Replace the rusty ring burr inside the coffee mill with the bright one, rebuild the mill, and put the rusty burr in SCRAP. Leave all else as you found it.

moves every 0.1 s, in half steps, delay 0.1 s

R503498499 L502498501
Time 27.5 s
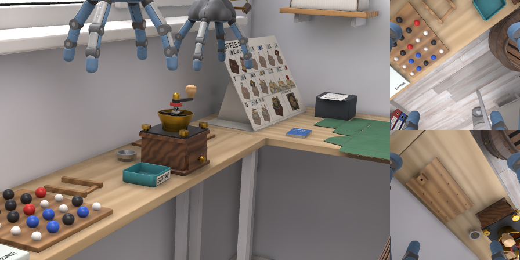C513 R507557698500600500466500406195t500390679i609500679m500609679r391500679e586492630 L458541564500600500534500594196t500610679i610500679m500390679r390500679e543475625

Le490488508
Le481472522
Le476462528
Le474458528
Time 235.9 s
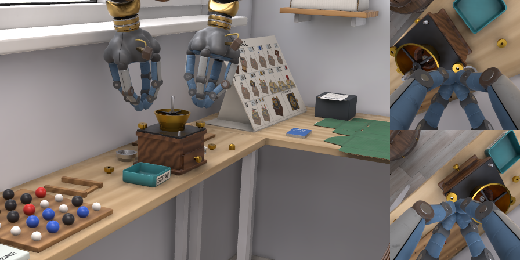C513 R502578645480597485420493559002t500489680i512499681m502511680r489501679e577499740 L465578633520597514444523421006t500513679i511501679m502487680r491499677e497490532

R499526493486588498500r504501498e569584442 L504524506515588505500
R501520494482588496500e570578435 L505518504516590508500
R500512496481590493500m501494496e570572429 L504510502520590509500
R501504498479590493500t500504497i492500496e566564425 L504504500522588510500
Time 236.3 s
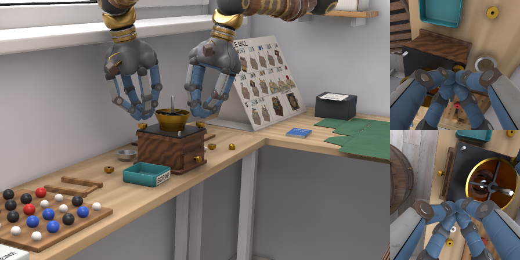C513 R501582644476596487467504594002t500490679i513499681m502511680r489501679e594517726 L465582634524597511408526470006t500513679i511501679m502487680r491499677e493486536

R503508499483570494500m500494496 L503506499518570508500
R503522499493534497500r504500498 L502518501509534504500
R502526501504490502500 L502524501498490499500
R503520499515446507500e458466547 L504516500485446493500t500498499i494500497m499508496r504501498
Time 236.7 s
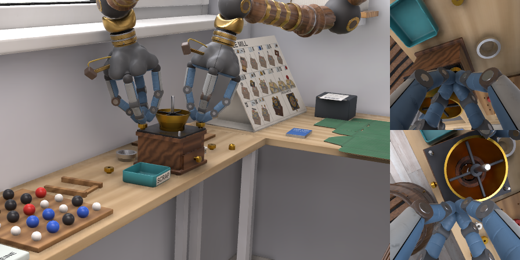C513 R502584644474596488503513599001t500489679i513498680m503510678r490500677e600522718 L465584635523596512403523507005t500511677i511500678m501487680r491499677e493486537

R500518500522418510500i493501496m499495498e433446568 L504516500478418490500t500493497i487500493m499515491r511502494
R497516501524408511500t500505497i493501496m498496498r501502499e424436568 L504516500477408487500t500490494i482500489m499520487r516502490
R497516501524406509500t500504497i494501496e421430561 L507516499477406487500m498520488
R497516501526406510500i493501496r501503500e419424551 L509514500477406487500t500491495
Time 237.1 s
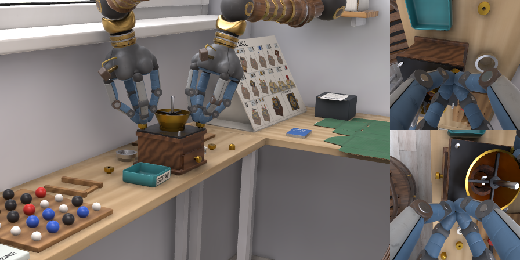C513 R502585644474596488442495581001t500488679i513497680m503509678r491499676e585509733 L465585635523597512422526443002t500509676i510500678m502488679r492498677e495490537

R497514501525406512500t500507497i490501495m498493497r504503499e419422542 L510514498477408487500r515502491
R499514502524406511500t500513494i482502490m498486493r511502495e416418534 L511512496475408486500
R498514504524406509500t500516492i477502487m498481489r515502492e416416525 L512512499475406486500t500491496m498521488r516502491
R496514505525408512500t500516492m498480489r516501492e415414511 L511514501477408487500i482500490
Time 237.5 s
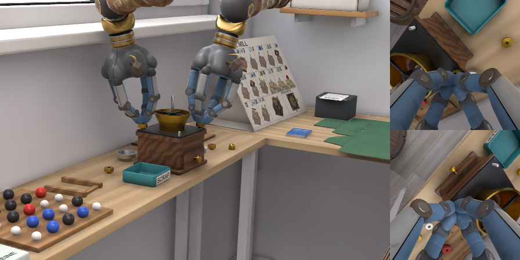C513 R503585644475596487405478522001t500489679i512498680m503510679r492500675e567491741 L465585634523597511482516403002t500509676i510500678m502488680r492498677e499494538

R496514505525408512500e417414503 L510514502477408487500
R495514506525406512500m498479488r516500492e417414493 L510514502477406487500
R492514507527404513500t500515492i477501487e415410483 L510514502477404487500t500492495i483500490m498520488r515502492
R490514507527402513500r517500492e415408469 L510512502475404486500r514502492
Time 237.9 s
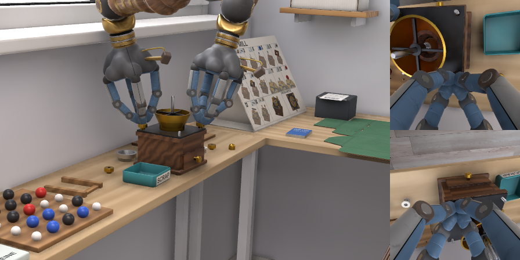C513 R503585644475596488418472451000t500490679i512498681m503510679r493501676e550471741 L465585634523597511551498414003t500510678i510500679m502488680r492498677e503499539

R489514504527402513500e419410460 L508512502475404486500t500490494i482500489m498521487r515502491
R490514502525404512500t500513493i480501488m497482490r513499493e422414449 L506512501477402487500t500493496i486500492m498517490r511502494
R490514502525404512500t500510496i486502493m496487495r508499497e427418440 L505512498475402488500t500492495i485500491m497518489r512502493
R491514500527402513500i487502493m497489495r507499497e430422428 L506512496475402488500t500491495i483500490m497519489r513502493
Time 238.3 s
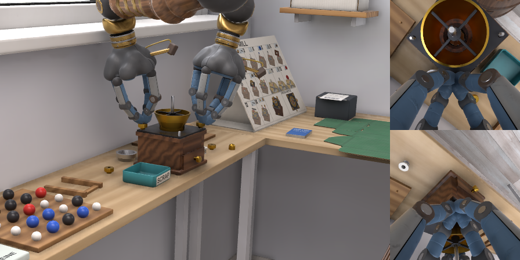C513 R503585645475596487467479408000t500490680i512498681m503509679r492501678e533450732 L465585635524596512591482463003t500511678i511500679m503488680r493498676e508505542

R491516500527402513500e433426416 L507512494475402488500t500490494i482499489m497521488r513502492
R491516500527404513500e440432411 L506512492475402486500r514502492
R491516500527406513500e458458428 L508510493475404486500
R492512498525408512500e480482462 L510508493475410486500t500492495i485499491m495518490r510502494
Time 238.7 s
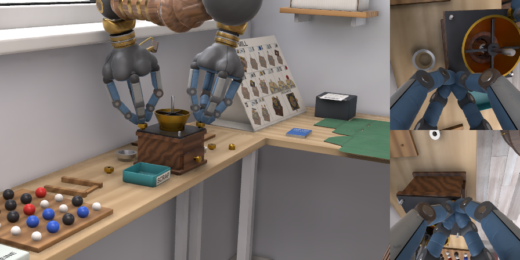C513 R503585645475596487547501412000t500490681i513499682m502510680r490501679e522434716 L464585635523597512585474546004t500511678i511501679m505488680r494498676e513510545

R492498498518438508500m498488494e496496494 L512496497483440490500t500499499i495500497m494508496r501501500
R490484498506478505500e509508518 L513484501i496500497m494507496r500501500
R493482497494526499500i484501492m497487493r510499494e526530545 L511484501505526503500t500499499m494507496r500501499
R497488497481568493500t500510494i483501491m497485492r511498494e542556566 L508490502516570508500
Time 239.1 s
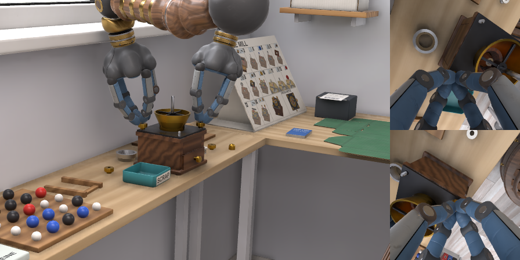C513 R502583645475596488566508425000t500490681i514499682m503510681r491502679e524436720 L465583634524596511572475565007t500512678i511501679m503486681r492498678e515511545

R501494498476588491500t500511494i482501490m497485492r512498493e555576572 L504494500522588510500
R502498501476592491500 L501496498524592509500t500498499
R502496501475592488500t500512493i481501489m498484490r514499492e565582559 L501494498524592511500e469470486
R504490502474592486500m498483490r515499492 L501488498525592514500
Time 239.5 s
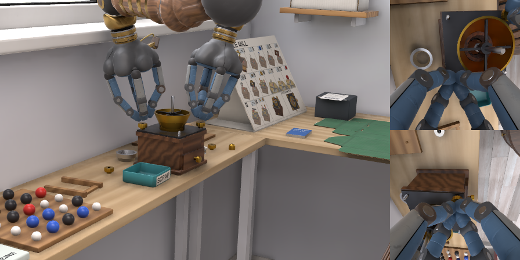C513 R502582644475596488504489401000t500490681i512499682m502510681r490501679e537453736 L466582634524596512597476501006t500513678i511501679m501487680r491499677e509506541

R505480504475592482500t500509495i487501493m498489494r509499495e565566545 L498478495526592516500
R504474506476590480500t500506497i490501495m498492496r506498497e561556539 L498472490525592518500m498506496
R505470504476590480500m499492496r505498497e560554532 L500470491524592520500i496500498
R506470505477590478500i490500495m499492496e559556525 L497470492523590522500r502500499
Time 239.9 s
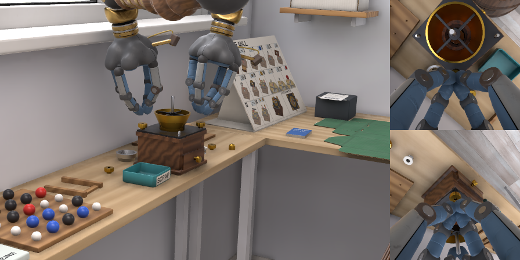C513 R502577646480597486437476426000t500490681i513499682m502510681r490501680e551467745 L465577633519597514575495434006t500513678i511501679m501487680r491499677e506500533

R504476506480590477500m499493496r505498497e557560515 L498474495521592521500m499506497
R503484503483588479500t500506496e554566503 L500482496518590519500
R504492502488560488500m500493496r505497497e534544498 L499490497510560511500
R502498501495522496500i490500494e512514499 L501496498505522504500r502501499
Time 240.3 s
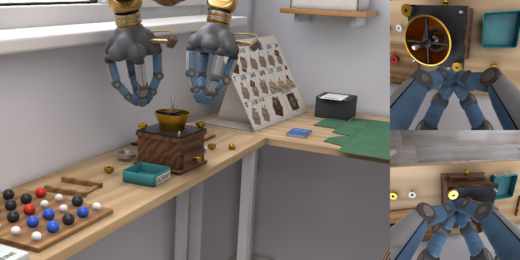C513 R503572647486597482402484489001t500489681i513498682m502510681r490501679e563479747 L464572632515597517513515402006t500513678i512501679m501487680r490499678e502494528

Rm500493496
R503500499
hold
Rt500506496i491500495 L502498501
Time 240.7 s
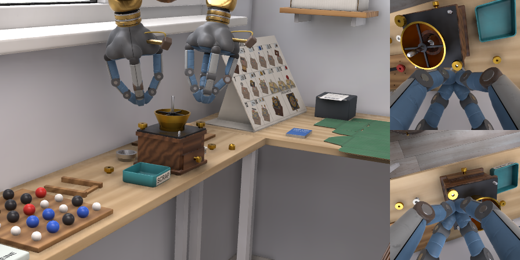C513 R503572646486597482402484490001t500489680i513498681m502510680r490501679e563479747 L464572632515597518512516402006t500513678i512501679m501488679r490499678e502494527

Rm500494496r504498497
hold
Rt500506497m501494496
Ri491500495r504499498
Lm499505497
R503502499498520499500t500505497 L504502502501520503500
R501508498494556495500m500494497 L504508502507556508500
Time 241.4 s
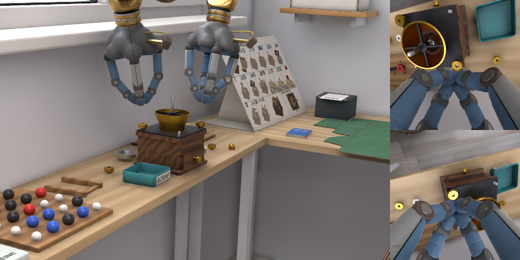C513 R503572646485597483401484496001t500489680i513498681m503510679r489501679e564481747 L464573632515597517506516402006t500513678i512501679m501487679r490499678e501493528

R500516496488580492500e549576474 L505516504511580510500e472472513
R499524493487588494500e555582466 L506522505512588508500
R498528495489588495500m500495497e562586456 L506526505511588505500r501501499
R499530493488588497500i492500496e566586447 L506528507512586503500
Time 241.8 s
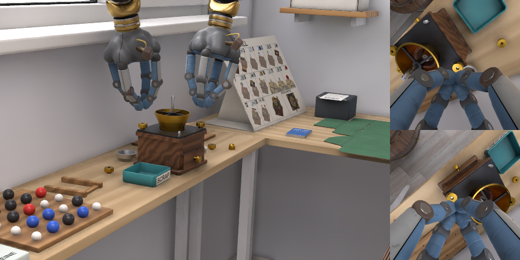C513 R502577645481597484414492551001t500489680i513498681m502510680r489501679e577499740 L465577633519597515451522416006t500513678i512501679m501487679r490499678e496488531

R500528491486588498500r503499498e569584442 L506526507515586505500
R499520493484588497500m501495497e571580438 L506520505517588506500
R500512496480588495500t500505497e570572431 L504510502518590508500
R502506496479588493500e568564425 L504502502522590510500
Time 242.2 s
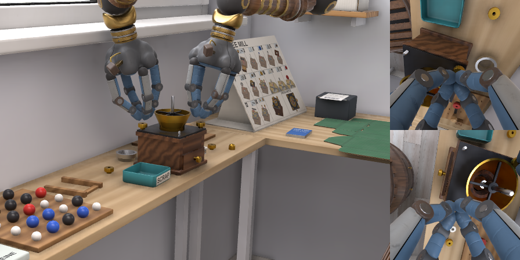C513 R501582644475596487474506596001t500489680i513498681m503510679r489501678e593517726 L466582634524596511406526477006t500513678i512501679m501488679r490500677e492484536

R503506499484574492500 L503506499520574509500
R502520501491538496500m500495497 L501518498511538505500
R502526501501496503500 L503524499498496499500
R502518501514450509500i493500496e461468546 L504516502487450494500t500498499i494500497m499507496r504501498
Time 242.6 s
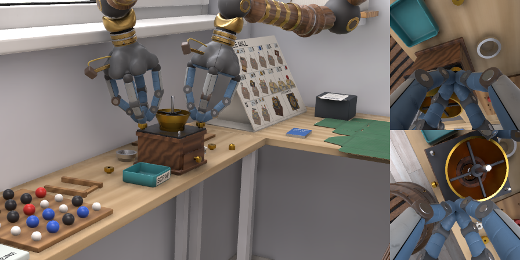C513 R502584644474596488505514599001t500488680i513497681m503509678r490500677e601523718 L466584634524596511403523508005t500511677i511500678m501487679r490499677e491484537

R500518500522418510500t500505497e430446569 L504516502480418491500t500494497i488501493m499514492r511501494
R497516501526408510500t500505497r501501500e422436568 L504516500476408489500t500490494i482500489m499520488r516501490
R497516501526406510500i493501496m498497499e419432560 L507516499475406486500t500490495r516501491
R497514501524406509500t500505497r500502500e418426553 L507514499477406487500
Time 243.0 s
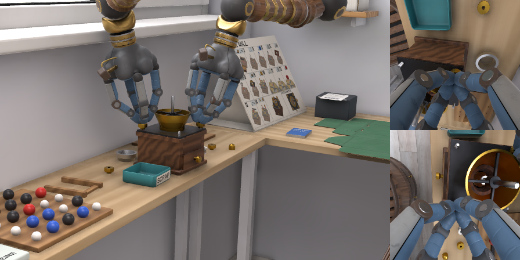C513 R502585644474596488443495582001t500487680i513496681m503508678r492498676e586509733 L465584635524596511421526444002t500510676i510500678m501488679r491498677e494487538

R497514501524408511500t500510494i487502492m498492495r506502497e418422544 L510512498476408489500
R497514503525408512500t500515492i479502488m498484491r513502493e418418535 L510512498475408488500r516502491
R497512503525406512500t500517491i477502486m498482489r515502492e416416525 L512514499475406486500i482501490m498521489
R496512505525406512500r515502493e416414514 L512514499477408487500
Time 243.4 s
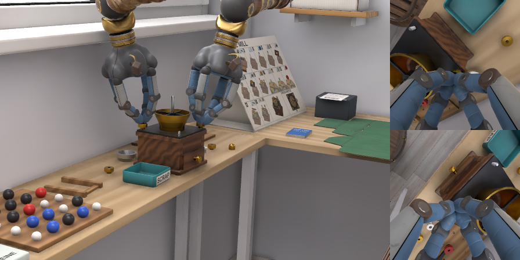C513 R502585643474596488405478524000t500488679i512497680m503508678r492499675e568491741 L465584634523597511480516403002t500509676i510499678m502488679r492498677e497492538

R495512506525408512500i477502487m497481489r515501493e416412505 L512514499477408487500m498521488
R495512506525408512500t500516492r516501493e417412494 L511514501477406487500t500491495
R492514507525408512500t500517492i477503487r516501492e417412484 L508514502477406487500
R491514505525406512500t500517491e420412474 L509514500477408487500
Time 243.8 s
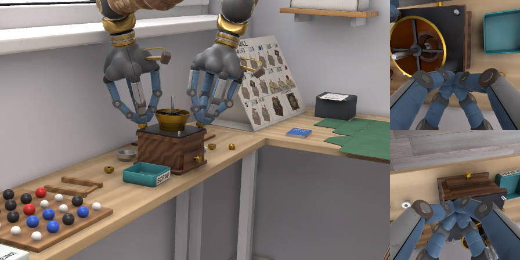C513 R503585644475596488416472454000t500489680i512497681m504509679r493500676e550471741 L465584634523597511548499412002t500510677i510500679m502489680r492498677e501497538

R490514502525404512500i476503486m497480488e421414461 L509512500477406487500
R490514502527404513500t500513493i481502490m497484492r511500495e422414450 L507512499475404486500
R491514500527404513500t500510495i486503493m496489495r507500498e426418441 L505512498475404486500
R491514500527402513500e429422430 L506512496475402488500
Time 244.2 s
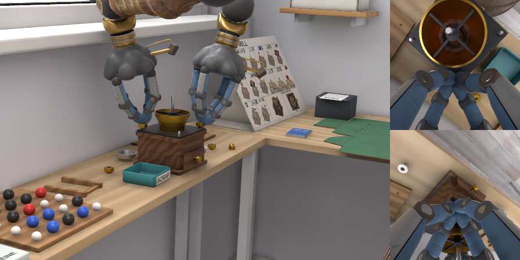C513 R503585644475596488471480406000t500489681i512497681m503508679r491500678e534451732 L465584635524596512593481467002t500510677i511501679m503489680r493498676e505502541

R491516500527402513500e433424421 L507512494475402488500
R491516500527404513500e438430410 L508512493474402486500
R491514500527404513500e453446421 L510510493474404486500
R491512500527406513500t500511495e475476453 L511508494475408486500
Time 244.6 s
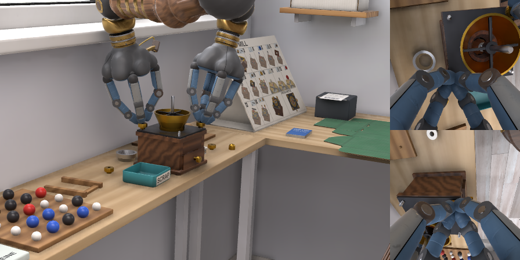C513 R503584644475596487544499410000t500488681i513497682m502508679r491500679e522434716 L464584635523597512587474542003t500511678i511501679m505488680r493498676e510507543

R491502500520432509500e494496489 L512500497483432490500t500493496i486499492m495517491r510502495
R491488500511470505500e507504514 L513486500492470494500t500499500i496500498m495507497r501501500
R494484499497516501500e522526539 L513482501502518501500t500500499i496500497m495506496r501501499
R497490497485562495500r510499494 L510488502515562507500
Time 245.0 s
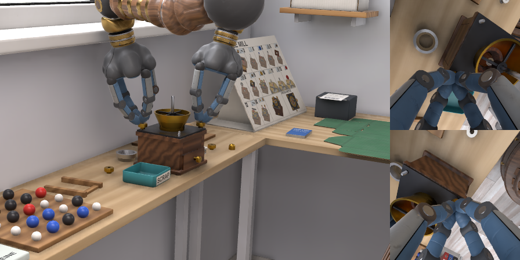C513 R502583644475596488563507423000t500490681i514499682m503509680r491501680e524435719 L465583634524596511575474562005t500512679i511501679m502487681r491498678e512509543

R499494497476586491500t500511494i482501491m497487493r512499494 L506494501520586509500
R503498499474592490500t500510494i484501491r511499494e560582570 L503498499523592508500e470472493
R504496502475592488500t500511494i483502491m497486493r512499494 L500496500524592511500
R502490501475592486500i483502490m497486492r512499493 L499490497525592514500e474472486
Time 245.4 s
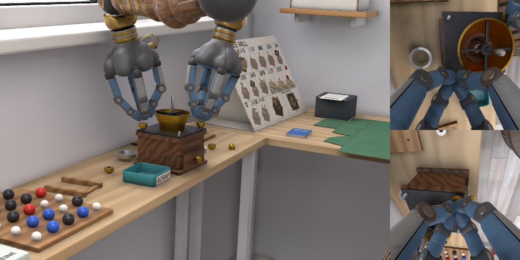C513 R502582644475596488498487401000t500490681i512498682m503509680r490501680e536452735 L466582634523597511597477495006t500513678i511501679m501488679r490499678e508504540

R503482503474592484500t500510495i486502492m497489494r510499495 L500480496526592516500e475470477
R506474505475590482500t500507496i490501495m498493496r505498497 L497472492525592518500e479470473
R506470505477590478500 L499470493525592518500m498506497r503500499e480470471
R506470507477590478500t500506496i490501495m499494496r505498497e556552526 L497468492524590520500e481468469
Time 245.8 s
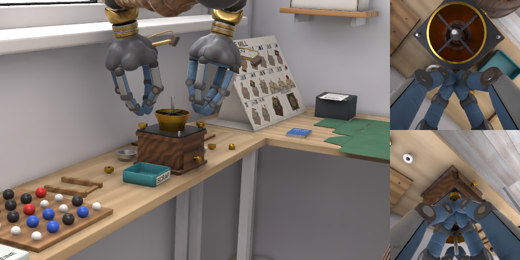C513 R503576645481597486432476431000t500489681i513498682m502509680r490501680e551466744 L465576633519597514571497429006t500513678i511501679m501488679r490499678e503498533

R504474506479590479500t500507496i490501494m499493496e558556518 L497472492521592521500e479468475
R503482503481590480500r506498497e557564506 L498480495519592520500i496499498r503500498e478466481
R504490502487566485500e540550499 L501490498513566515500m499506497
R502496501494528493500t500507496r505498496e514520498 L501496498504528506500
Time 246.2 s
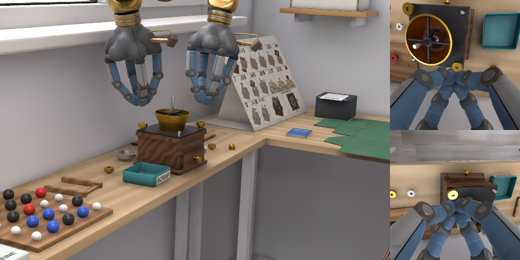C513 R503572646485597483403482484001t500489681i513498682m503509680r490501680e562479747 L464572632515597517518515403006t500513678i511501679m501488679r490499678e500491527

Ri490500495m500493496r505498497 L503498499500506500500
Rm500494496
Rr505497497
Rt500506496r505498497 L503500499
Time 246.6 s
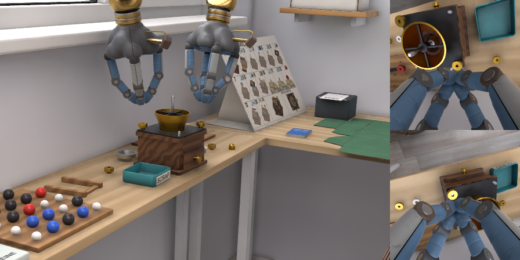C513 R503572646486597482402484490001t500489680i513498682m503509679r490500679e563479747 L464572632515597517512515402006t500513678i511501679m501488679r490499678e499491527

Rm500494497
Ri491500495 Lr502501499
Rr504498498
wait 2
R503506499495538496500i491500495m500495497 L504504502505538504500
R502514496491576491500t500506497r504499498 L503512503511576510500
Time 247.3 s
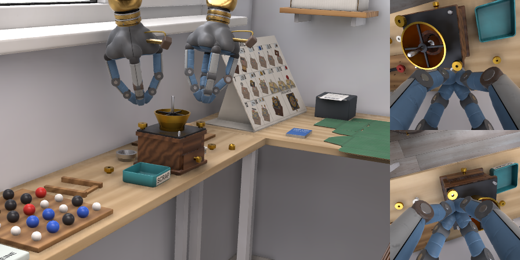C513 R503572646485597483401486502001t500488680i513497681m503509679r490500679e565482746 L464573632516597517500517401006t500513678i511501679m501488679r490500678e499490527

R500520496487588494500e556584469 L505520504511586510500
R498526495488588497500e559582463 L508526506510586507500
R497530492488586497500e564586452 L507528508513586506500
R499530493486586498500e567586445 L506528507514586504500
